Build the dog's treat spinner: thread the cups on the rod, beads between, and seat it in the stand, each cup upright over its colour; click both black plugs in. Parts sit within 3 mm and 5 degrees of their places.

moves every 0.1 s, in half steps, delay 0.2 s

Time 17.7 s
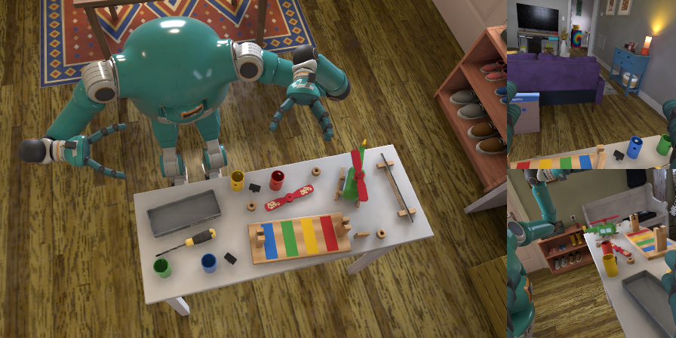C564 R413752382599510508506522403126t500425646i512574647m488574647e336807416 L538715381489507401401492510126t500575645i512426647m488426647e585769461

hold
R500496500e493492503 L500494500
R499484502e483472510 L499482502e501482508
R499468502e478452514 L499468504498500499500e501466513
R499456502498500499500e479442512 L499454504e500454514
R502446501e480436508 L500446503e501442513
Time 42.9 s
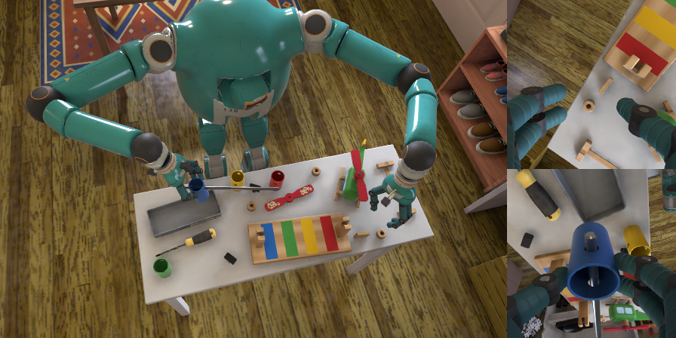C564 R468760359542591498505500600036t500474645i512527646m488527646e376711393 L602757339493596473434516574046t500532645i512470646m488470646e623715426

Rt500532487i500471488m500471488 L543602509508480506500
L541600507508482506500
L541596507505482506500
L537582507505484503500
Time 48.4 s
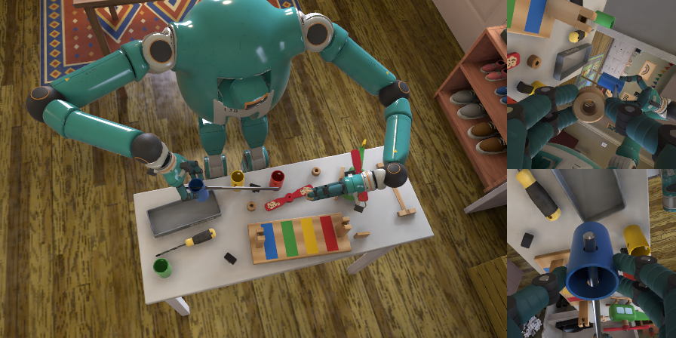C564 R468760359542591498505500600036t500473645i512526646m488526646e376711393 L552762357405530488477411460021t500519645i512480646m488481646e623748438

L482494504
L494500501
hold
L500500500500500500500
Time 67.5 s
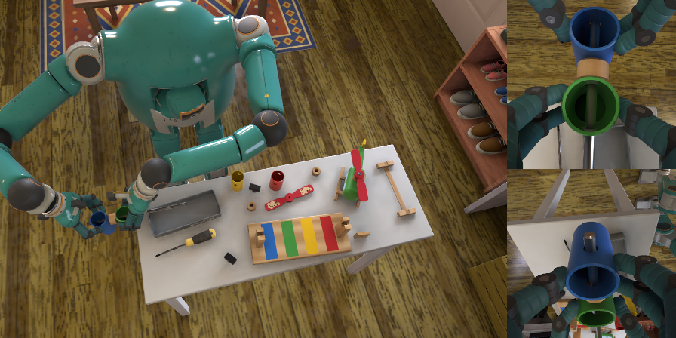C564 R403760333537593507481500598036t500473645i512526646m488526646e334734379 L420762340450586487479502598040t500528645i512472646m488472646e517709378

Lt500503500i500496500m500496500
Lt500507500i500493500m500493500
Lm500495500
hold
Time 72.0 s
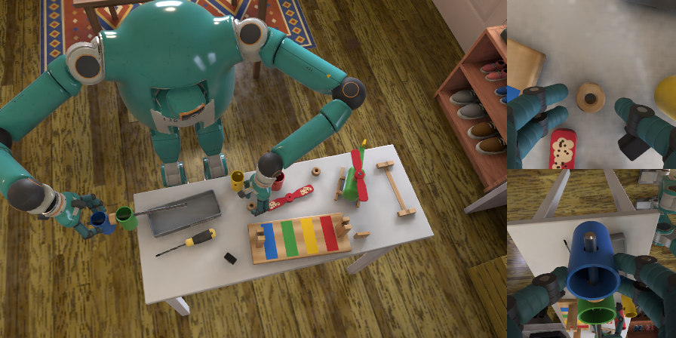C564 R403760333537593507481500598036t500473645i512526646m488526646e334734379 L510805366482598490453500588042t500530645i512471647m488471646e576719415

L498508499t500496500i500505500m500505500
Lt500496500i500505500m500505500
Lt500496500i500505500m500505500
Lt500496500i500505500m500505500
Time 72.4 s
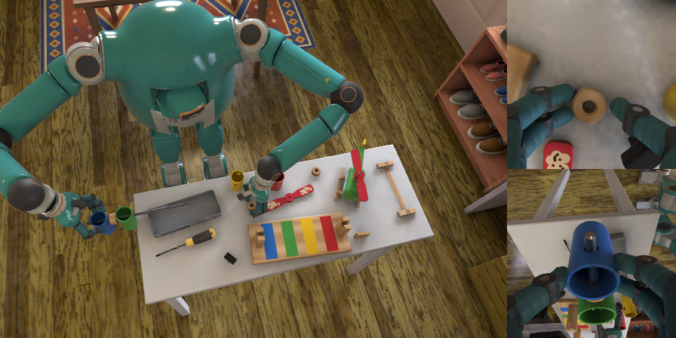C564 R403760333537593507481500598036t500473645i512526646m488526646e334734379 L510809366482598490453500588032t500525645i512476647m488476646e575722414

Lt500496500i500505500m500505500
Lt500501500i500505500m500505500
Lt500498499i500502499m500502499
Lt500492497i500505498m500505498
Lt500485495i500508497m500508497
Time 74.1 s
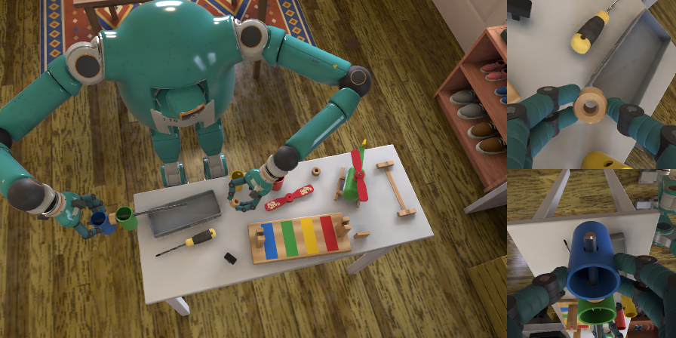C564 R403760333537593507481500598036t500473645i512526646m488526646e334734379 L495786361436573474427455551022t500521645i512482646m488482646e582721427

L453450483526472567500
L453450483529478570500
L454452485528484567500
L456456486526488563500
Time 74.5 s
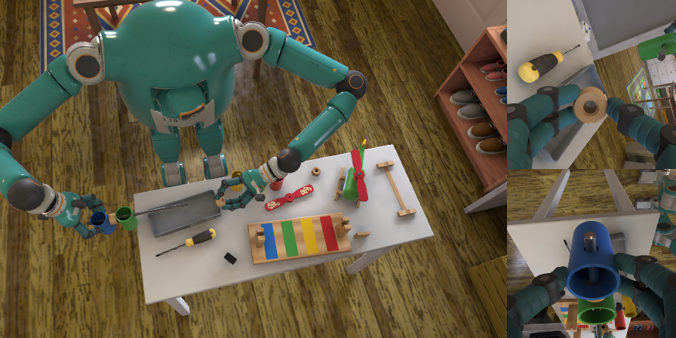C564 R403760333537593507481500598036t500473645i512526646m488526646e334734379 L485774356416540464450417524022t500521645i512482646m488482646e583733432

L467466488520490548500
L479478492514494532500
L490488497506496516500
hold
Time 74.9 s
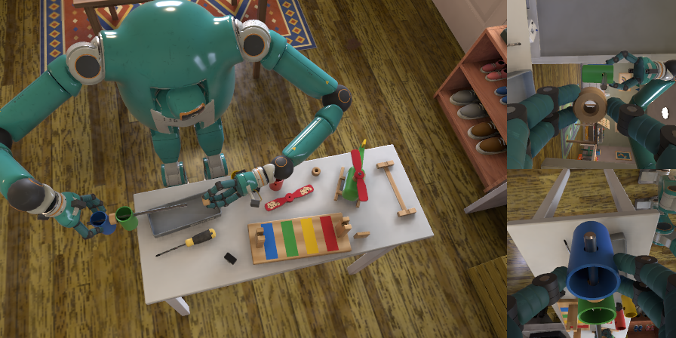C564 R403760333537593507481500598036t500473645i512526646m488526646e334734379 L477764353409508460490401502022t500521645i512482646m488482646e577752434

hold
hold
L494502498500502500500
L486502495
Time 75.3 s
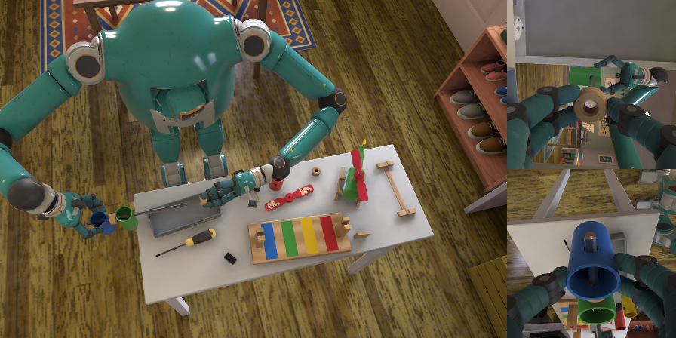C564 R403760333537593507481500598036t500473645i512526646m488526646e334734379 L476762352409503458497400499022t500521645i512482646m488482646e575756435

L475500490500502500500
L470500486501502498500
L468500487501504498500
L468500490
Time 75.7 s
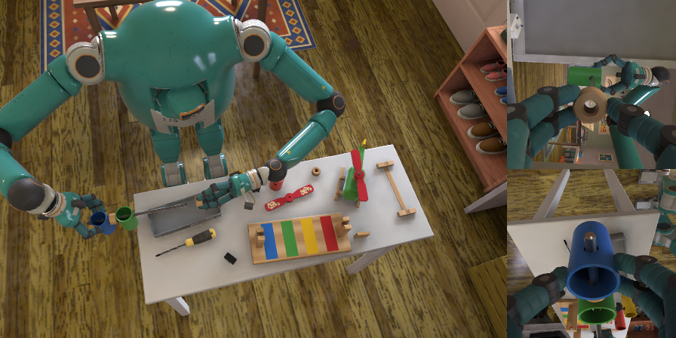C564 R403760333537593507481500598036t500473645i512526646m488526646e334734379 L472762351408503460497400499022t500521645i512482646m488482646e574756432

L467500491
L464500492
L457500491
L449500488
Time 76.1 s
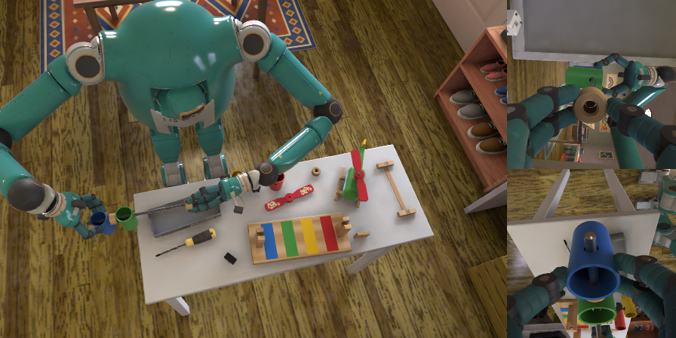C564 R403760333537593507481500598036t500473645i512526646m488526646e334734379 L464762349408503461497400499022t500521645i512482646m488482646e570756426

L445500488498500499500
L447500489
L460500491
L475500494
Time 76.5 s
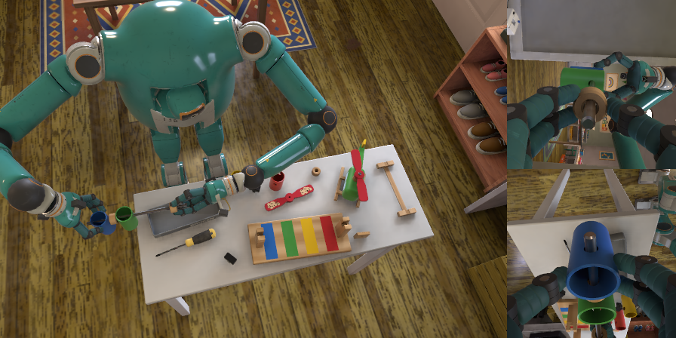C564 R403760333537593507481500598036t500473645i512526646m488526646e334734379 L453762346408503462497400499022t500521645i512482646m488482646e565756418

L490500497
hold
L500500500
hold
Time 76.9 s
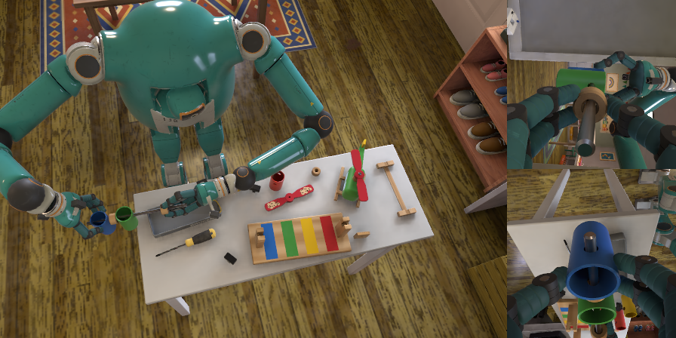C564 R403760333537593507481500598036t500473645i512526646m488526646e334734379 L448763345408504461496400499022t500521645i512482646m488482646e562756413

Lt500491497i500508497m500508497
Lt500497499i500503499m500503499
Lt500501500i500499500m500499500
Lt500502500i500498500m500498500
Lt500503500i500497500m500496500
Lt500504500i500496500m500496500
Lt500507500i500491500m500492500
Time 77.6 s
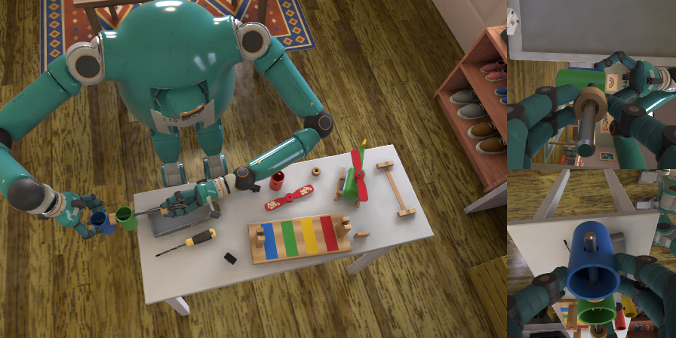C564 R403760333537593507481500598036t500473645i512526646m488526646e334734379 L448763345408504461496400499026t500523645i512480647m488480647e562756413

Lt500504500i500493500
Lt500503500
hold
hold
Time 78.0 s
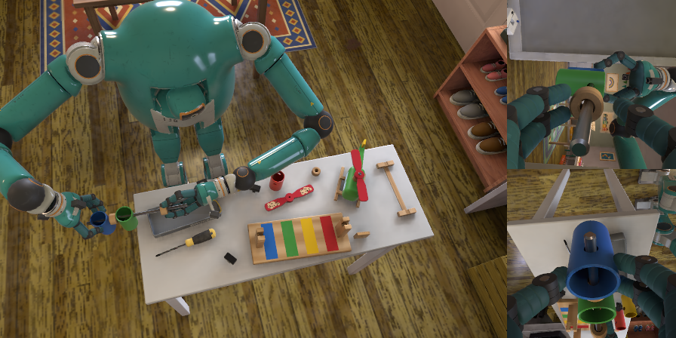C564 R403760333537593507481500598036t500473645i512526646m488526646e334734379 L448763345408504461496400499039t500529645i512473647m488473647e562756413

hold
L512500504
L530500507
L554500514
L570500518502502497500
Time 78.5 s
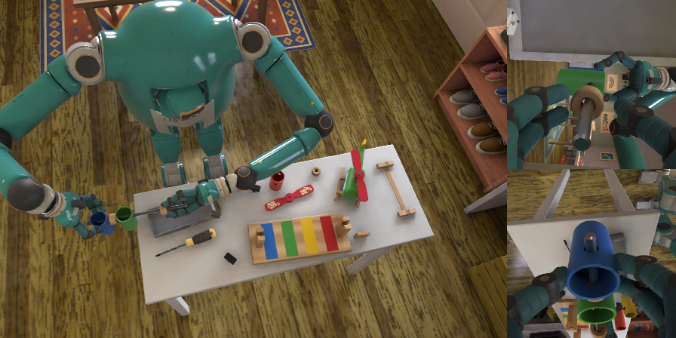C564 R403760333537593507481500598036t500473645i512526646m488526646e334734379 L450763346408504461496400499041t500529645i512472647m488471647e562756414

L577504526505508486500
L577508533509516474500t500505500i500495500m500496500
L565516537515524462500t500511500i500489500m500490500e547382497
L554522538522530449500m500490500e529364474
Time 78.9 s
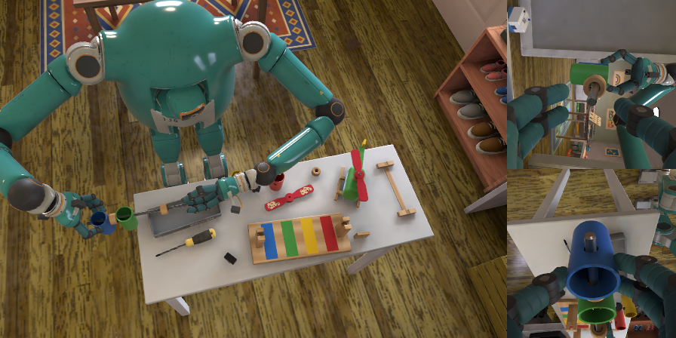C564 R403760333537593507481500598036t500473645i512526646m488526646e334734379 L465763350407511465489401497041t500529645i512472647m488471647e571752423

R500500500 L544524539523534440500e506370460
L540528541524536436500e488390452
L537528541525538437500e472410446
L537530541527540435500
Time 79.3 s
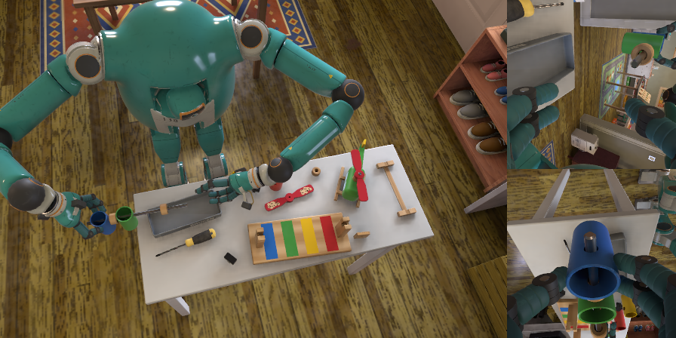C564 R403760333537593507481500598036t500473645i512526646m488526646e334734379 L476770360414550491451413490061t500540645i512462647m488462647e578726419

L534528542527540435500
L531532542527540435500
L530534544527540435500
L529534543527540438500
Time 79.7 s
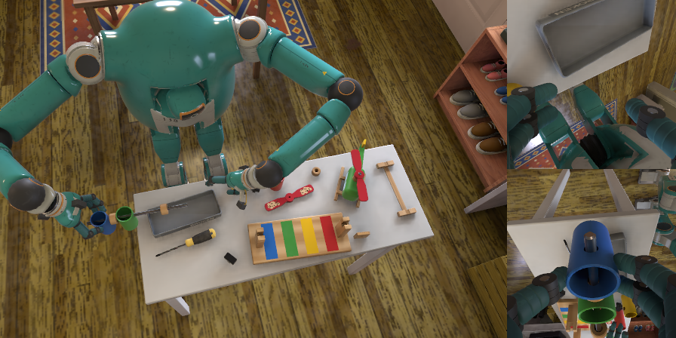C564 R403760333537593507481500598036t500473645i512526646m488526646e334734379 L486777370449582525415448497062t500540645i512461647m488461647e570710407

L524530539525536444500
L520528537522532452500e422494447
L516520526516524464500
L510512517511514478500
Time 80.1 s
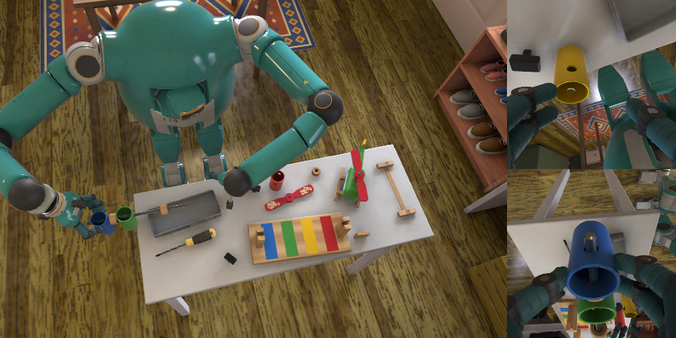C564 R403760333537593507481500598036t500473645i512526646m488526646e334734379 L493784379498587549402488517062t500540645i512461647m488461647e554706393

L504506508505508489500
L500502503
hold
hold
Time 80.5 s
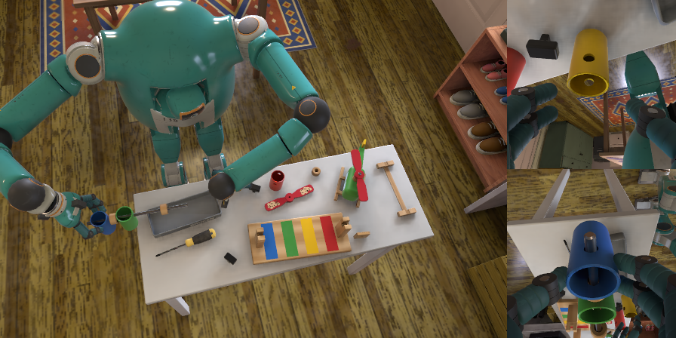C564 R403760333537593507481500598036t500473645i512526646m488526646e334734379 L496786382515583554404501527062t500540645i512461647m488461647e545706387

L502508501500498500500
L505518503502496501500
L505528506
Rm500472489 L507534507499496502500t500497500i500503500m500503500
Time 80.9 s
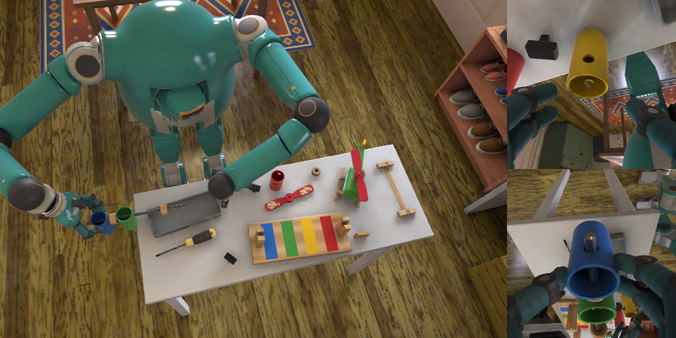C564 R403760333537593507481500598036t500473645i512526646m488526646e334734379 L496788383515583554403501526062t500540645i512461647m488461647e545706387

L506538509t500494500i500504500m500504500
L504536508t500497500i500503500m500503500
L501528506t500495500i500505500m500505500
L499516504t500496500i500505500m500505500
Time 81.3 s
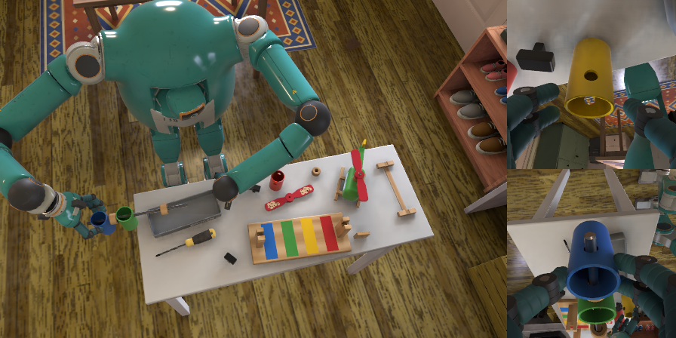C564 R403760333537593507481500598036t500473645i512526646m488526646e334734379 L497795385513583554403500524056t500537645i512464647m488464647e546710388

L500508503t500496500i500505500m500505500
Lt500496500i500505500m500505500
Lt500496500i500505500m500505500
Lt500496500i500505500m500505500
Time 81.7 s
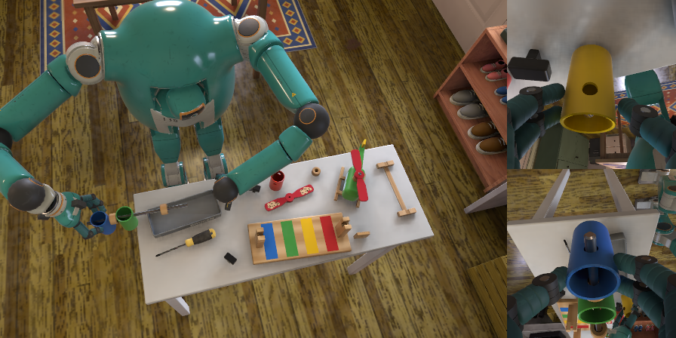C564 R403760333537593507481500598036t500473645i512526646m488526646e334734379 L497798385513583554403500524047t500533645i512469647m488468647e546713388

Lt500496500i500505500m500505500
Lt500499500i500501500m500501500
Lt500491498i500507498m500506498
Lt500483495i500513496m500512496
Lt500478493i500517495m500517495
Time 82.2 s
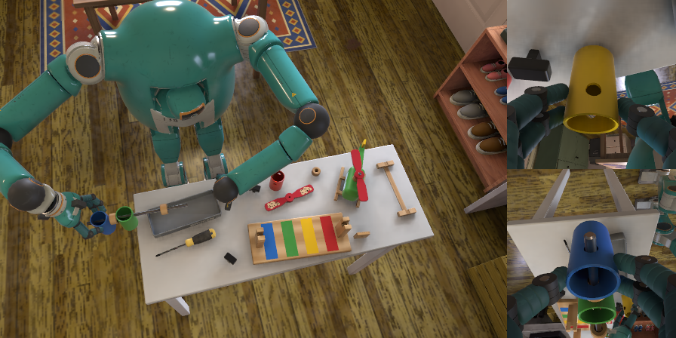C564 R403760333537593507481500598036t500473645i512526646m488526646e334734379 L497798385513583554403500524042t500530646i512472647m488472647e546713388

L500492500
L500484497498496499500t500478492i500517495
L496474492497486498500
L492466487492476497500t500479493
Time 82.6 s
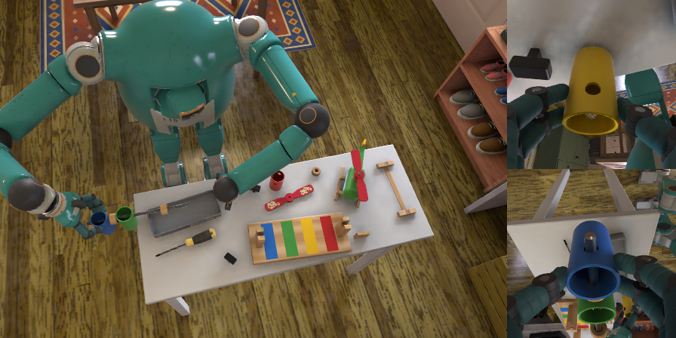C564 R403760333537593507481500598036t500473645i512526646m488526646e334734379 L497797385513583554403500524038t500528645i512473646m488474646e546713388

L486456478488460496500
L480452469483446496500e520456517
L477454464479436495500e522452518
L476458461479428495500e522458521
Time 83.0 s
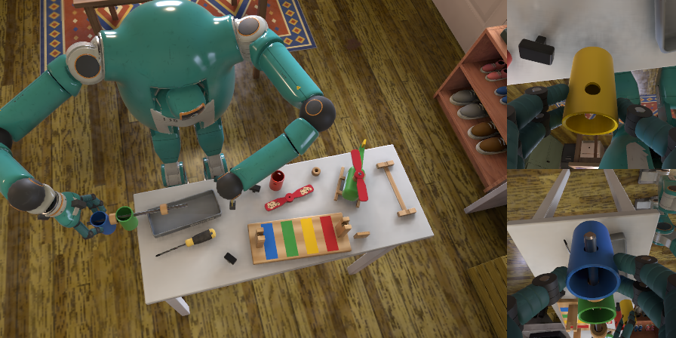C564 R403760333537593507481500598036t500473645i512526646m488526646e334734379 L495789381503587550400503500038t500528645i512473646m488474646e549708389

L475458460482424497500e523464523
L473454459486424500500e520464524
L472458460490424503500e518470523
L473460459494422508500e520472524
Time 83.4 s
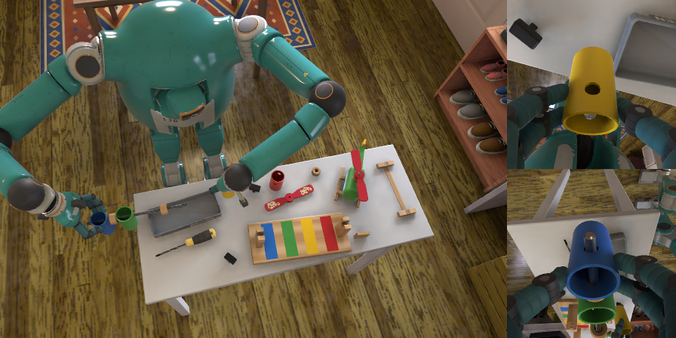C564 R403760333537593507481500598036t500473645i512526646m488526646e334734379 L489780372484593533415503448038t500528645i512473646m488474646e554698394

L475458460496424512500
L476460461500424514500
L475458460502424518500
L473460461505428521500
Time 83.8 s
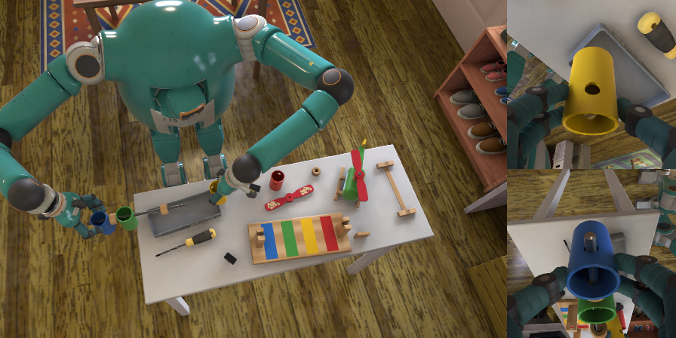C564 R403760333537593507481500598036t500473645i512526646m488526646e334734379 L482771363464592514457497410038t500528645i512473646m488474646e557692399

L476464465506436519500
L479470470504446518500e501474513
L487480481503462512500
L492486487501476508500
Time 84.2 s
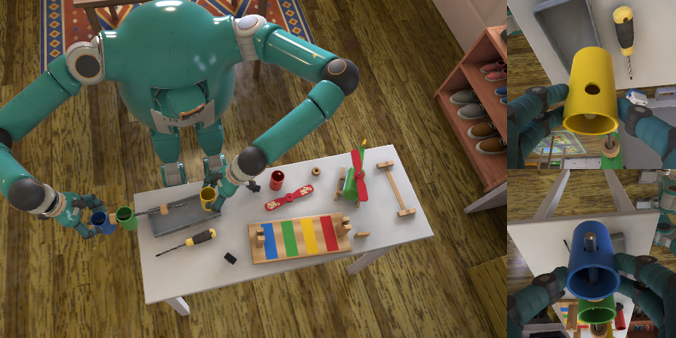C564 R403760333537593507481500598036t500473645i512526646m488526646e334734379 L476763354449586495508499400038t500528645i512473646m488474646e560688403

L496494495500488503500
L498498499
L500500500500500500500
L500500500
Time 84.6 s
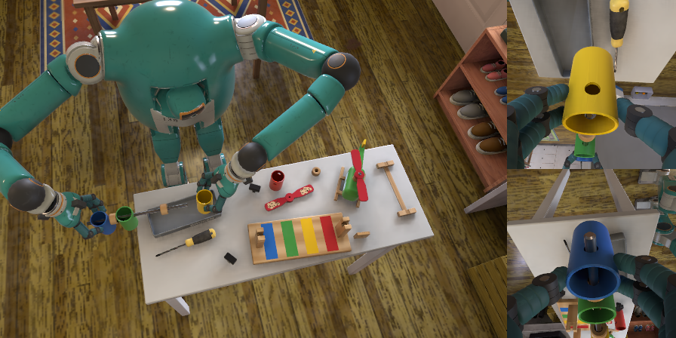C564 R403760333537593507481500598036t500473645i512526646m488526646e334734379 L475760352447584488524501403038t500528645i512473646m488474646e560684404

hold
L494504498501502498500
L483508496502502497500
L473512493502502497500
L468512490501502496500
